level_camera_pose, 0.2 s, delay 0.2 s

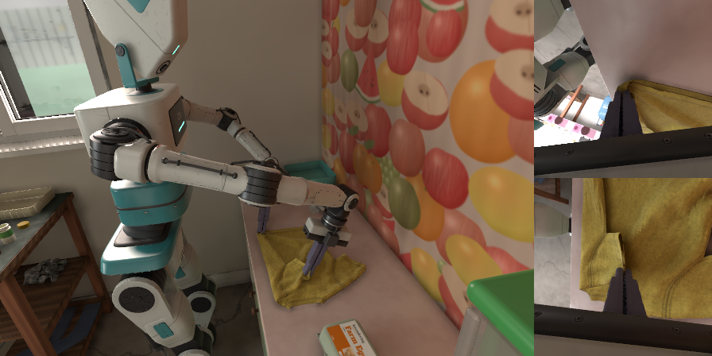R 75 665 736, -41 91 -7, 89 42 16, 3. L -72 671 973, -21 70 -69, 89 42 15, 2. Base. Camera 701, -3 43 90, 100 8 0
R519666434459591493589542516003 L482668493479570431589542515002 B500500500

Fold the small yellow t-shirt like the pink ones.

R519666433458590493589543515000 L484667494479569431589542515000
